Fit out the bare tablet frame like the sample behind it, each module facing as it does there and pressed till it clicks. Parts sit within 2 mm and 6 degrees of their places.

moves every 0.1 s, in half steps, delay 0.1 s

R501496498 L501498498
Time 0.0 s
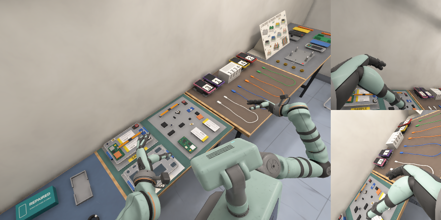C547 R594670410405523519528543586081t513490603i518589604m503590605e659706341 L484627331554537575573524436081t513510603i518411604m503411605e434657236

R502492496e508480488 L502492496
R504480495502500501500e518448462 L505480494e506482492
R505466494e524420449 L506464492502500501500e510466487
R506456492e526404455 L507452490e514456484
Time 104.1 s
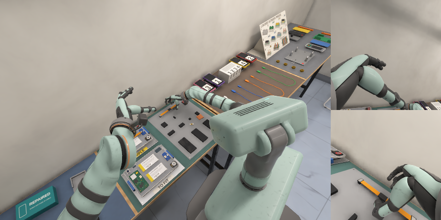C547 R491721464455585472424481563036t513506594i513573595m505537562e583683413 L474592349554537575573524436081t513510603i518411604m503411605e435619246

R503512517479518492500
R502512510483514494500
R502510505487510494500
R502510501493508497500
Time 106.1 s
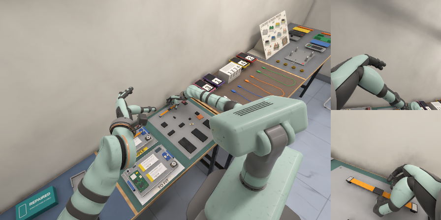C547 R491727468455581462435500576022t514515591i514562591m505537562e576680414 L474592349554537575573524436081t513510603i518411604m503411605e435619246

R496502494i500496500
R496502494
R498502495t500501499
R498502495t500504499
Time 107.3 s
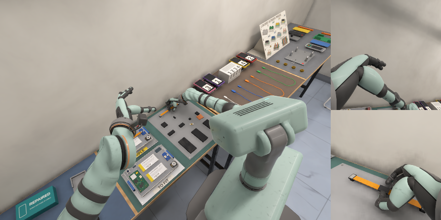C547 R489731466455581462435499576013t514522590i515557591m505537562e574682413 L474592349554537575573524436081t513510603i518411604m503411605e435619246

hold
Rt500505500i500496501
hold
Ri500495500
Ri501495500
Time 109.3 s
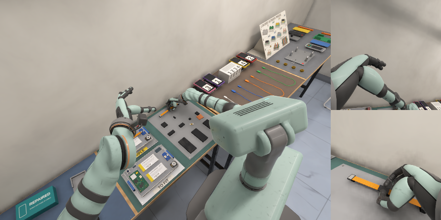C547 R489730466455581463435499576004t514526591i516549592m506537556e574682413 L474592349554537575573524436081t513510603i518411604m503411605e435619246

R494456462i500496498
R489460435t501505498m500501499
R484468413i501495498m500501498
R481480400t501506497i501494497
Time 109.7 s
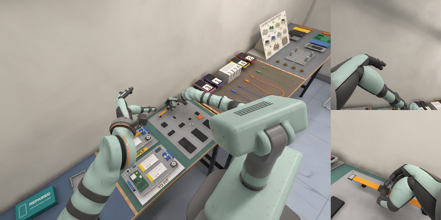C547 R486721455455581463436499576004t514526591i515549592m506537555e585680414 L474592349554537575573524435081t513510603i518411604m503411605e435619246

R479488395t500507497m500500498
R477492394t501508496i501493496
R478494392
R478496392
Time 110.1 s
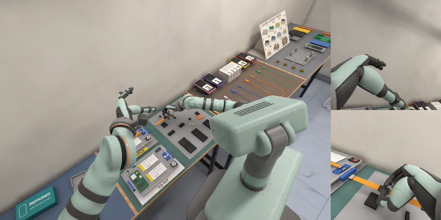C547 R482719435455581463436499576004t514526591i515548592m506538553e588683413 L474592349554537575573524435081t513510603i518411604m503411605e435620246

R477496394
R479498395
R479498395
R479498395498500499500
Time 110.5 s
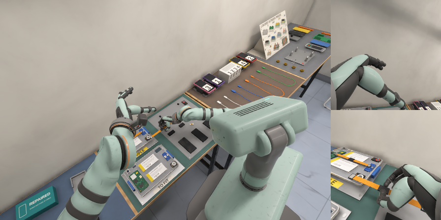C547 R477719409455581463436499577004t515526591i515548592m506538553e585693406 L474592349554537575573524436081t513510603i518411604m503411605e435620246

R479496395t500507497
R479496395t500506497i501494497
R479498395t500507497
R478498397t501505498i501496498
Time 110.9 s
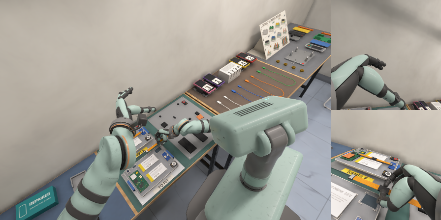C547 R472719389455581463436500577004t514526591i515548592m506538553e579700399 L474592349554537575573524436081t513510603i518411604m503411605e435620246

R481498405t501503498
R483500415m500500501
R487506430
R491510445t500504499i500497498m500500502
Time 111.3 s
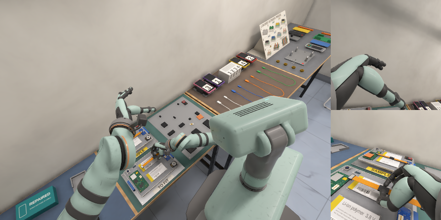C547 R467719366455581463436500577005t515526590i516548592m506537554e569708384 L474592349554537575573524436081t513510603i518411604m503411605e435620246

R495512464e490506484
R499514484
R502510496
hold
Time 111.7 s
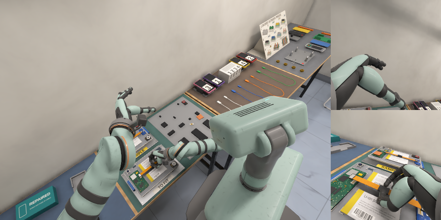C547 R466723359455581463436500577004t514526591i515549592m506537555e568709382 L474592348554537575573524436081t513510603i518411604m503411605e435620246

hold
hold
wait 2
R504498502
hold
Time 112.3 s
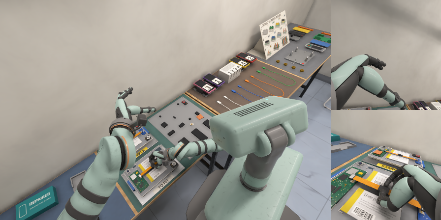C547 R466723360455581462436500577004t514526591i515549592m506537555e568709382 L474592349554537575573524436081t513510603i518411604m503411605e435620246

hold
hold
R502500501498500499500
R502504501
R502504501499500497500
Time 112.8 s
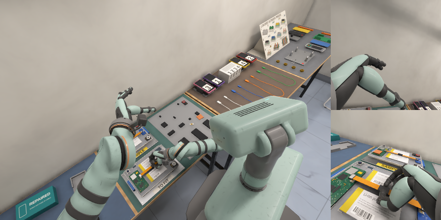C547 R466724360456581462436501577004t514526591i515549592m506537555e569709382 L474592349554537575573524436081t513510603i518411604m503411605e435620246

R502504501497500496500
R502502501
R503502499
R503502499
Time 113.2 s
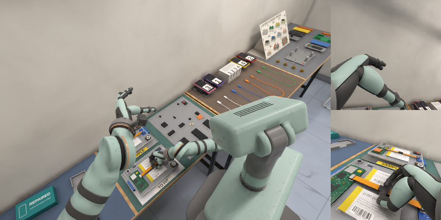C547 R466725360457581461436503577004t514526591i515549592m506537555e568709382 L474592349554537575573524436081t513510603i518411604m503411605e435620246

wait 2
R502500501t500503499i501497499
Rt500501500i500499500
Rt500499500i500501500
R503498499t500498500i500502500
R503494499t500497500i500503500
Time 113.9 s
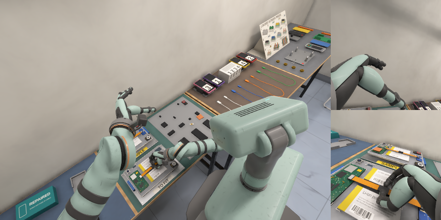C547 R466726360457581461436503577005t515526591i515549592m506538555e569709382 L474592349554537575573524436081t513510603i518411604m503411605e435620246

R503488499i499503500
R503488499t500499500i499504500m500499503
R503490499t500501500m500499504
R500492500m500500505
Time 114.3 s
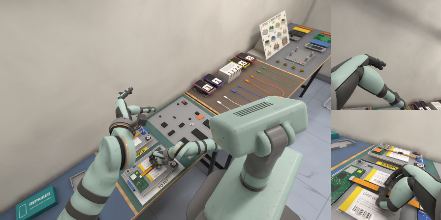C547 R466724360457581461436503577009t515524591i515553592m506537557e568709382 L474592349554537575573524436081t513510603i518411604m503411605e435620246

Rm500500504
Rm500500503
hold
Rt500503500i500497500m500500501
R503496495t500505500i501495500
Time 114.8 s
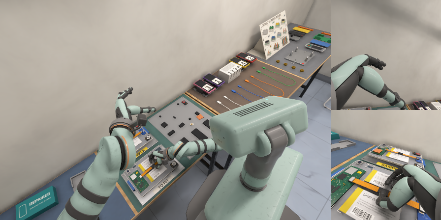C547 R466724360457581461436503577008t515525591i515554592m506537562e568709382 L474592349554537575573524436081t513510603i518411604m503411605e435620246

R502496492t500504500i501495500
R501500494i501495500
R501506498t500501500i500495500
R503508499t500502500i500495500
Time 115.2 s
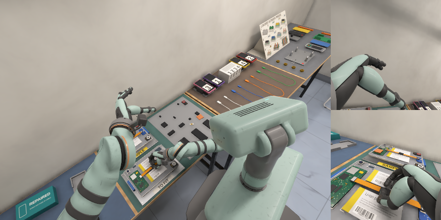C547 R465724359457581461436503577002t515529591i516549592m506537562e568709381 L474592349554537575573524436081t513510603i518411604m503411605e435620246

R504508500t500503500i501495500
R504510500t500504500
R502514501t499504500i500497500
R502516501t499504500
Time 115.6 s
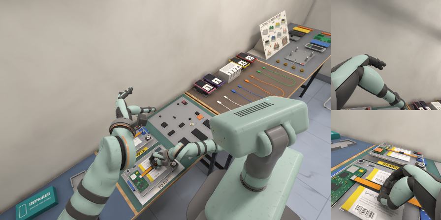C547 R466725359456581461436502576000t516531590i516544591m506537562e568710381 L474592348554537575573524436081t513510603i518411604m503411605e435619246

R502520501
R502520501t499504500
hold
hold
R503508499t498493500i499510501
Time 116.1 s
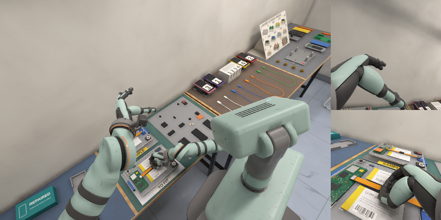C547 R465725359456581461435502576000t516534590i516543591m506537562e568710381 L474592348554537575573524436081t513510603i518411604m503411605e435620246

R504496500t497486501i497518501
R504484502500502500500t496478501i496526500e496498505
R505472503500504500500t496475499i496529497
R521468517500514500500t498485500i499514499
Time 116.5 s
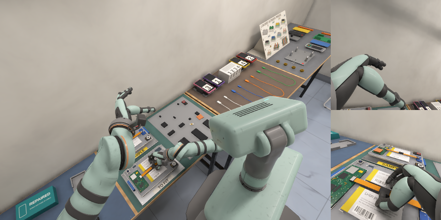C547 R466724359457581461436503577019t513518591i514563591m506537562e568710381 L473592349555537575573524436081t513510603i518411604m503411605e435620246

R537468533502524501500t500495500i500503501
R551476551502530501500i500496502
R560486561500536500500e544512486
R562494565500538500500e547512485
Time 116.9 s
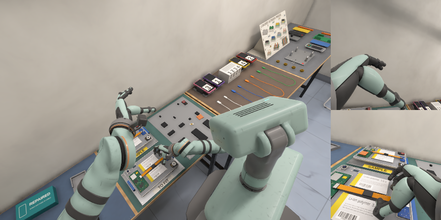C547 R474718368450581470452502588032t513509591i513570591m506537562e572712379 L474592348554537575573524436081t513510603i518411604m503411605e435620246

R562498565503538499500i500499500e544512481
R562498565503538499500e541512479
R562498565503538499500e538510480
R562498565503538499500e534508479
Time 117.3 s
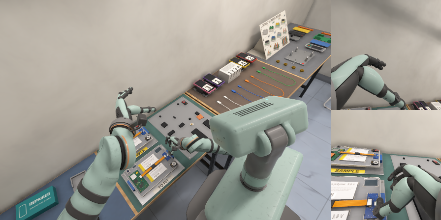C547 R487718383444581486478502598031t513509591i513569591m506537562e583715375 L474592349555537575573524436081t513510603i518411604m503411605e435620246

R562498567501538498500e530506479
R562498567501540498500e525506481
R562498565503540499500e520506481
R562498565503538499500e517506482
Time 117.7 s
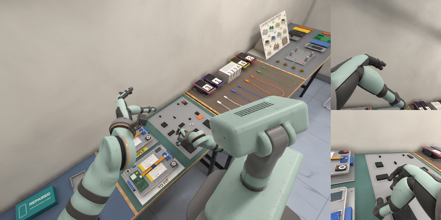C547 R500718398443582502507502600031t513509591i513569591m506537562e590716371 L474592349554537575573524436081t513510603i518411604m503411605e435619246

R562498565501538498500e512504484
R561498564501540498500e507504486
R561500564503540499500
R560498566503538499500
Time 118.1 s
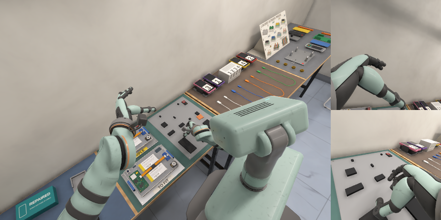C547 R513718413446582519535501594031t513509591i513569591m506537562e593717367 L474592349554537575573524436081t513510603i518411604m503411605e435620246

R560498566501538498500e494502495
R560500566501538498500e491500500
R562502567501540498500e489500504
R561506564501538498500e488500507
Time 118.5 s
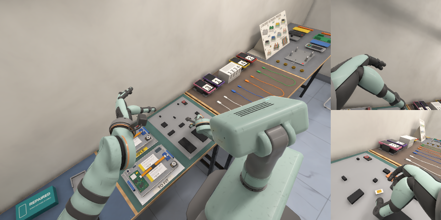C547 R527718428454583533560501580031t513509591i513569591m506537562e593717365 L474592349554537575573524436081t513510603i518411604m503411605e435620246

R557510562501536498500e487500509
R549514556501534498500e489498510
R540520546501530498500e490496511
R529526532501524498500
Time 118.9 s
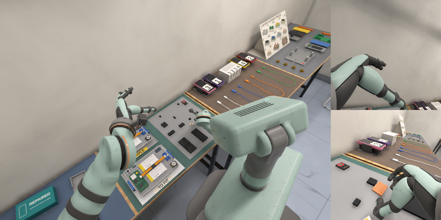C547 R539722442467583545580500560031t513509591i513569591m506537562e590717368 L474592349554537575573524436081t513510603i518411604m503411605e435619246

R520528518503518499500
R510522507502512501500
R504514502500506500500
R502506501
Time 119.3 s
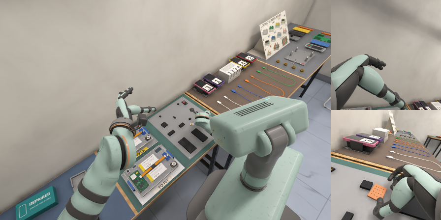C547 R542727445471583548585499552031t513509591i513569591m506537562e589717367 L474592349554537575573524436081t513510603i518411604m503411605e435620246

hold
hold
hold
R500500500
R498506504499500502500
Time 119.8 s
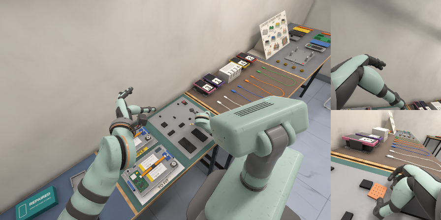C547 R542728445472583548585499552031t513509591i513569591m506537562e589717367 L474592349554537575573524436081t513510603i518411604m503411605e435620246

R497510507
R497512507499502502500
R497510505
R498508504
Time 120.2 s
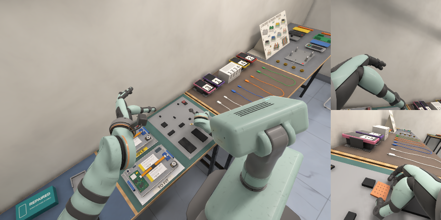C547 R541731446471583548586501551031t513509591i513569591m506537562e589717368 L474592349554537575573524436081t513510603i518411604m503411605e435620246

R498504504
R499502502
R502502501
R502500501
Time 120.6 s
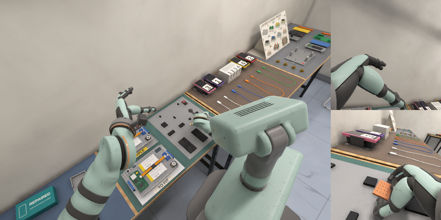C547 R540733447471583548586501551031t513509591i513569591m506537562e588717369 L474592349554537575573524436081t513510603i518411604m503411605e435620246

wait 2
Rt501505499i501495500
hold
Rt501505500i501495500
Rt500504500i500495500
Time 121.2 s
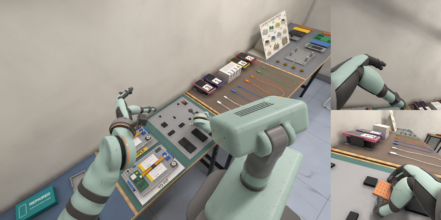C547 R540733448471583548586501551026t513512590i513566591m506537562e589717369 L474592349554537575573524436081t513510603i518411604m503411605e435620246

Ri500495500
Rt500502500i500495500
Rt500499500i500499500
Rt500501500i501498499m500500499
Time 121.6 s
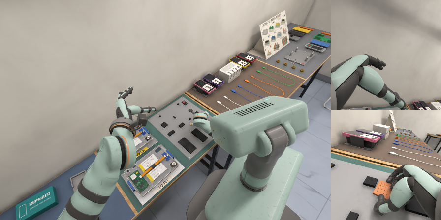C547 R540733448471583548586501551021t514515591i514561592m506537562e589717369 L474592349554537575573524436081t513510603i518411604m503411605e435620246

Rt500502499m500500497
Rt500505499i501496499
Rm500500497
Ri500494499m500500497
Rt500505499
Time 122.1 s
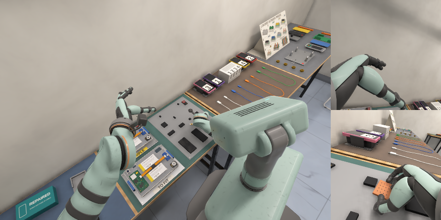C547 R540733447471583548586501551021t514516591i514561591m506537559e589717369 L474592349554537575573524436081t513510603i518411604m503411605e435620246

R500494500t500506498i500493498m500500497
R500488500500498500500i501492498e503498508
R498474495500494500500i501493498m500500498
R493460486500488500500t500503499i501495499m500500498
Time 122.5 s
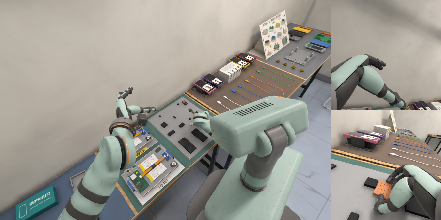C547 R540731447470583547585500552021t514516591i514561592m506537555e589716370 L474592349554537575573524436081t513510603i518411604m503411605e435620246

R481454471500480500500i501496499m500501499
R465456453500474500500e502502492
R451464435502470501500m500500501e501504487
R443474424500466500500t500504499i500494498e500506482
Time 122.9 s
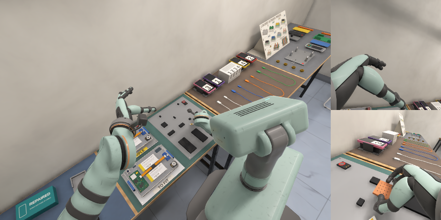C547 R534722439463583542576500565021t514516591i514561592m506538554e589717368 L474592349554537575573524436081t513510603i518411604m503411605e435620246

R438482420500464500500m500500499e498506481
R436490419500464500500t500505499i501493498e499504484
R437494417499464502500t500506498i501492497e497502488
R437496417499464502500t500507498e495502491
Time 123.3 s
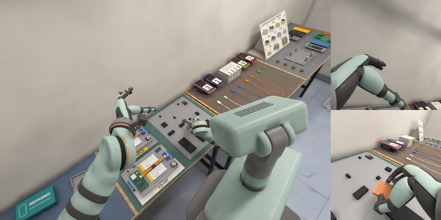C547 R520719421454583531556500583021t514516591i514561592m506537554e589718364 L474592349554537575573524436081t513510603i518411604m503411605e435620246

R437498417500464500500e491500496
R435500417498464499500m500500499e487500500
R435500417497464501500e483500503
R435498418499462502500e478500505
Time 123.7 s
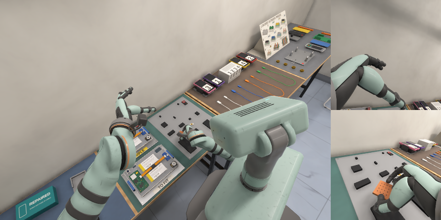C547 R503719400446583516528500596021t514516591i514561592m506537553e586718363 L474592349554537575573524436081t513510603i518411604m503411605e435620246

R435498418499462502500e475498506
R435498418498464499500e470496508
R435498418498464499500e464494510
R435498418499462502500e462494511
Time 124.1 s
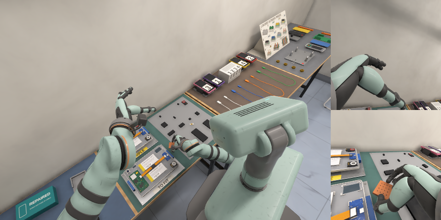C547 R490719384444583503505500600021t514516591i514561592m506537553e581718363 L474592349554537575573524436081t513510603i518411604m503411605e435619246

R435498418499464502500e457494511
R435498418499464502500e453490511
R435498418499462502500e448486511
R435498418498462499500e446484512
